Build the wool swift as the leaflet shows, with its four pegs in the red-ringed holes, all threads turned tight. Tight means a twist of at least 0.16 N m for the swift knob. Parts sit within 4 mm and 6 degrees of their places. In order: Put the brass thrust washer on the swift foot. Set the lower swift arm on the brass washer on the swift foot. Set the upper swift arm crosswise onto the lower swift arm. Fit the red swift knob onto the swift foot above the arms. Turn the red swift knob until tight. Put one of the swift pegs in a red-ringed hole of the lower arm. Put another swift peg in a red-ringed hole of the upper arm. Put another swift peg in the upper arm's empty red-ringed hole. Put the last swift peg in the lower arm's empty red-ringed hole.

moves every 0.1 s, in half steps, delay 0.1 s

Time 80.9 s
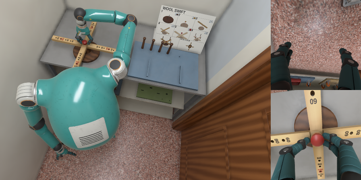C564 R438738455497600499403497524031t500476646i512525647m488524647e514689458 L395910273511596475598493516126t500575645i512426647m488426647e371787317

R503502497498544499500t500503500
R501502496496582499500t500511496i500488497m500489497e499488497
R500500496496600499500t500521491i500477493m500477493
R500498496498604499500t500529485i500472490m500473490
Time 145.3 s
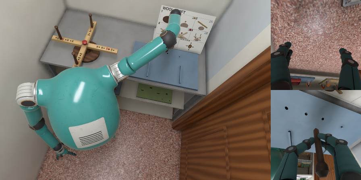C564 R589735456505595471599499513006t500490643i512513646m488513646e563665405 L395910273511596475598493516126t500575645i512426647m488426647e371787317

R458462466501538498500
R456464465499536497500
R456464465500536500500
R453468466500538500500e486472460
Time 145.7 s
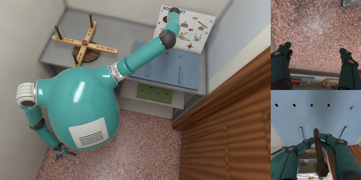C564 R580726449498596471599497485006t500490643i512513646m488513646e559657397 L395910273511596475598493516126t500575645i512426647m488426647e371787317

R450470468500538500500e497486454
R448472469498536499500t500516492e504494452
R448474469498536499500e509502450
R445478470499538497500e525522448
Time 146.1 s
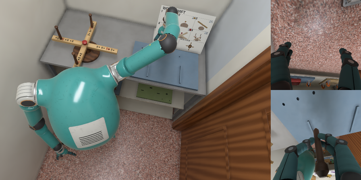C564 R568720442491596472591496458006t500490643i512513646m488513646e558652387 L395910273511596475598493516126t500575645i512426647m488426647e371787317

R442484473499538497500e538542448
R441490475498536499500e538548457
R438494478498538499500e534548468
R437498479498538499500e529544475
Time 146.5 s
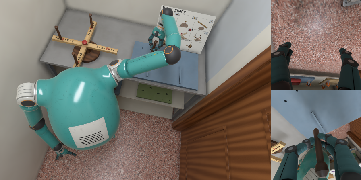C564 R554717435485596476573495432006t500490644i512513646m488513646e566662374 L395910273511596475598493516126t500575645i512426647m488426647e371787317

R436500483498538499500e522536483
R434500487498538499500e515528489
R433500491498538499500e509518495
R432500492498536499500e506512500
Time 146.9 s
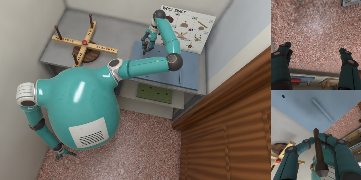C564 R541717432480596480554494416006t500490644i512513646m488513646e569668372 L395910273511596475598493516126t500575645i512426647m488426647e371787317

R426500497498530499500e511518515
R417500504498524499500e509514532
R406502510e503502553
R398504518499504502500e500500575
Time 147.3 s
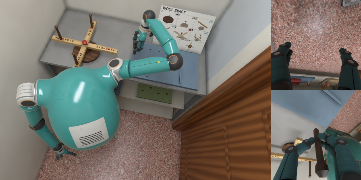C564 R524717433478596484536492407006t500490644i512513646m488513646e571671375 L395910273511596475598493516126t500575645i512426647m488426647e371787317

R397508526e499506596
R399512531e489510610
R402514536
R404516542
